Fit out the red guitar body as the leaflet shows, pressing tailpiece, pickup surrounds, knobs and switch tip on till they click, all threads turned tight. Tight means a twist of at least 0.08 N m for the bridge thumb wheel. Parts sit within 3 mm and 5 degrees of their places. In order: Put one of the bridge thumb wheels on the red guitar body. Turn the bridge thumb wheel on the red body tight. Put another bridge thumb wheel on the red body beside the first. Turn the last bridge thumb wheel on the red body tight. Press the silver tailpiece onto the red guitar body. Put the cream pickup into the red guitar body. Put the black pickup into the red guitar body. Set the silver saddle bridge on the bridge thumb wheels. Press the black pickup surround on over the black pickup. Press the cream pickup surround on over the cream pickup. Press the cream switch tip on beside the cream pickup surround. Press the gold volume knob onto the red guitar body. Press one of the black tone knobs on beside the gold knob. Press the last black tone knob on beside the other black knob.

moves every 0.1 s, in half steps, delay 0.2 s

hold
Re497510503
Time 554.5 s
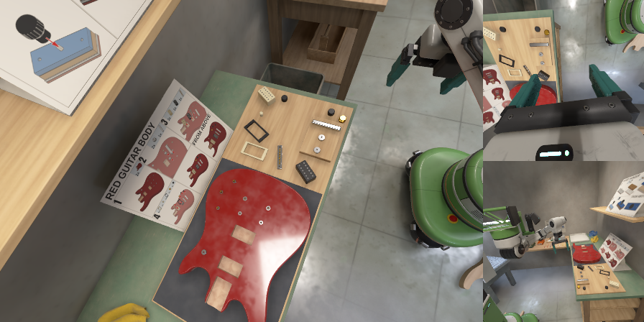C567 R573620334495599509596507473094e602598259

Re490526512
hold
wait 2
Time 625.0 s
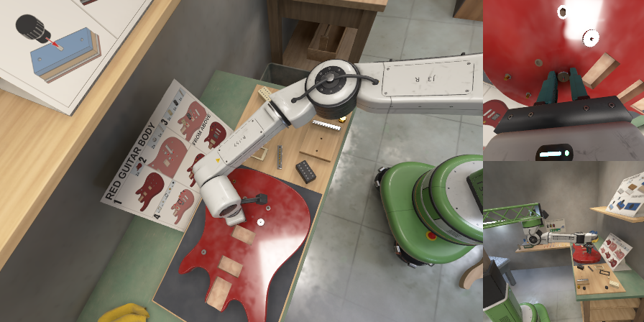C567 R465691279500600500532501405023e528606326

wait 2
R500500500500546500500
R500500500500594500500
R500500500500612500500
R500500500500612500500
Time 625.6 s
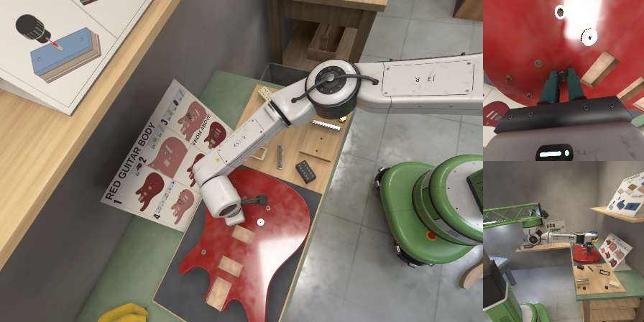C567 R465691279500600500520500402020e528606326

R500500500500614500500
R500500500499614502500
R501500498499614502500
R501500498500614500500
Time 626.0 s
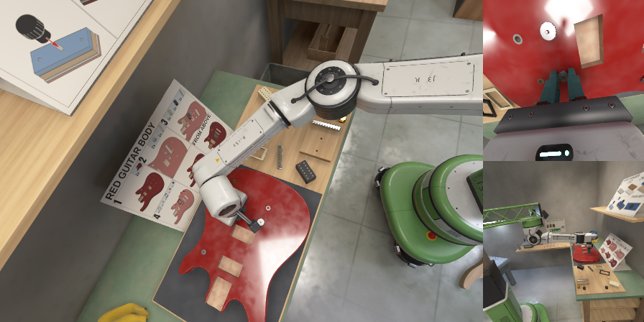C567 R465691280500600501442501419020e528606326

R501500498498614499500
R499500498498614501500
R499500498499614502500e503506503
R498500499500614500500
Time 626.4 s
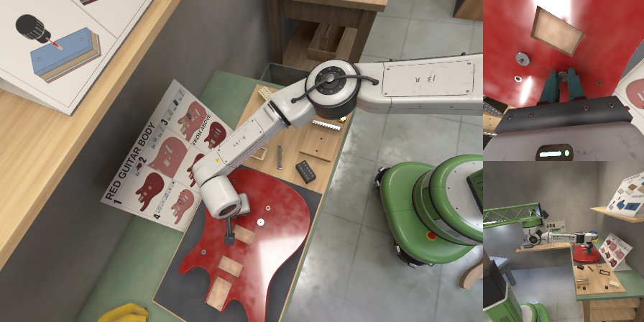C567 R465691280500600500401500489020e528606326

R498500499499614502500
R498500499499614502500
R498500499499614502500
R498500499499614502500
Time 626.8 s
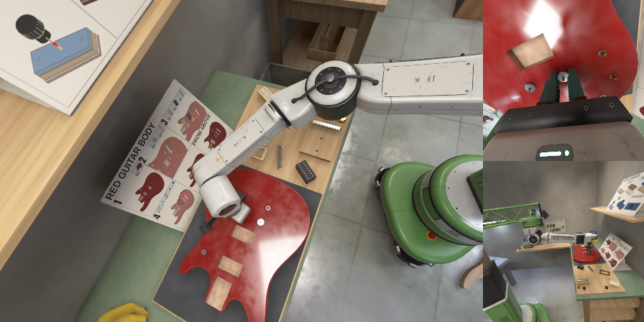C567 R465691280500600500425500566020e528607326

R498500499499614502500
R498500499500614500500
R498500499500614500500
R498500499499614502500
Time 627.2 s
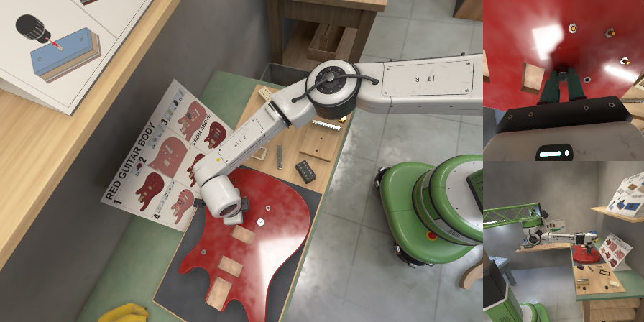C567 R465691279500600500499500600020e528607326

R498500499499614502500
R498500501500614500500
R498500501500614500500
R498500501499614502500
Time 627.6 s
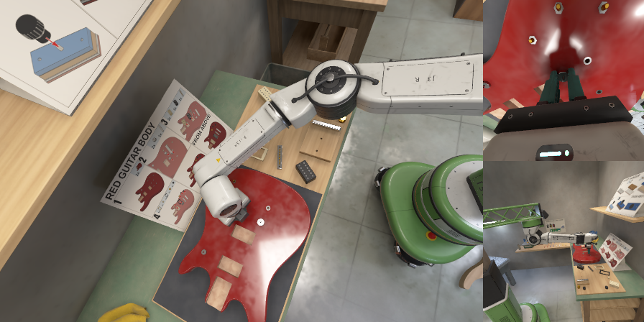C567 R465691279500600500573500568020e528607326

R498500499499614502500
R499500502500614500500
R499500502500614500500
R499500502500606500510
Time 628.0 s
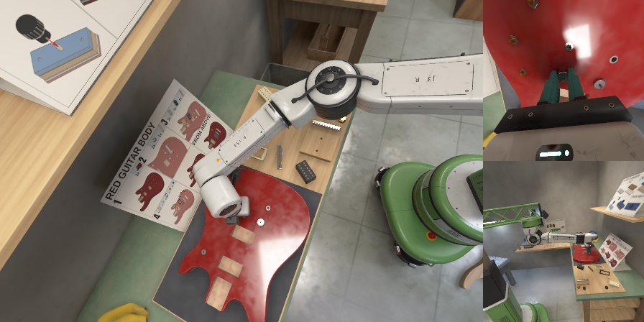C567 R465691279500600500600500491020e528607326

R500500500500568500508
R500500500500526500500
hold
R500500500500492500500
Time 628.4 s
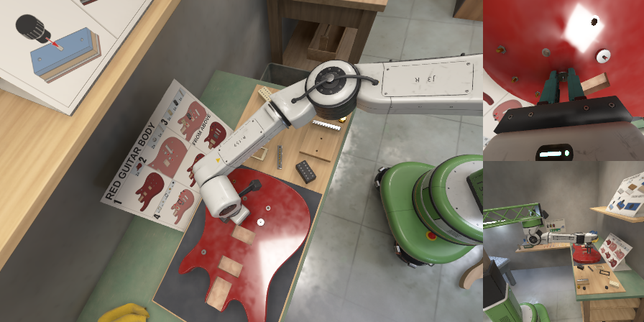C567 R465691279500600500570500429022e528607326

R500500500500452500500
R500500500500412500500
R502498501500390500500
R502498501500386500500
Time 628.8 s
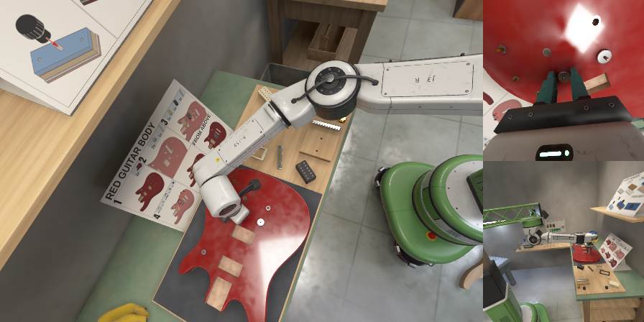C567 R464691279500600500578500438028e528607326

R500498500500386500500
R500500500500386500500
R501500498500386500500
R500500500500386500500
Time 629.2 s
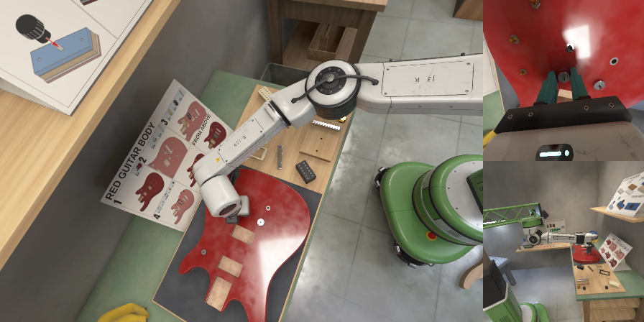C567 R465691279500600500599500515028e528607326

R500500500499386502500
R500500500499386502500
R502498501500386500500
R500498500500388500500
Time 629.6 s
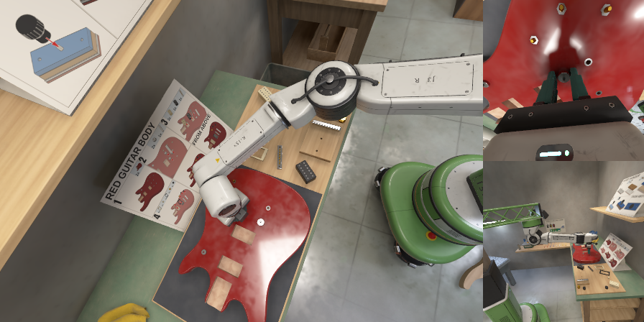C567 R464691279500600500555500583028e528607326

R500498500500388500500
R500500500500386500500
R500500500500386500500
R500500500500386500500
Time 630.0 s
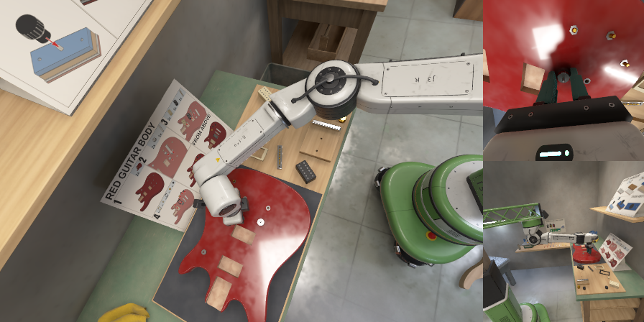C567 R465691279500600500476500597028e528607326

R502498501499386502500
R502498501499386502500
R500500500500386500500
R500500500502386501500
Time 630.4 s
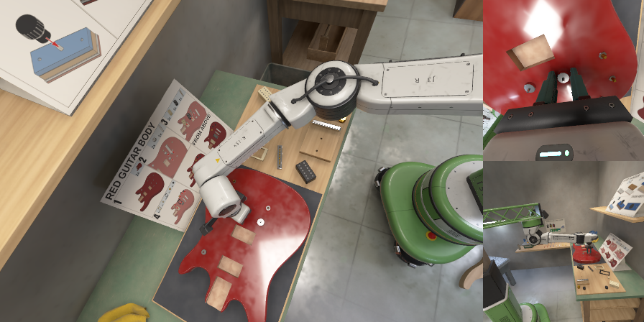C567 R465691279500600500412500547028e528607326

R500500500500386500500
R500498500500386500500
R500498500500386500500
R500498500500386500500
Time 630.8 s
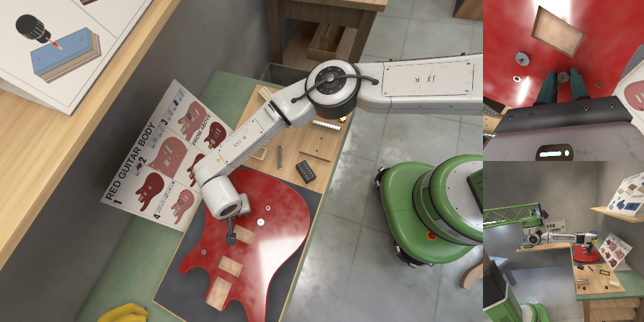C567 R465691279500600500406500466028e528607326

R500500500500388500500
R500500500500386500500
R502500501502386501500
R502498501502394501500
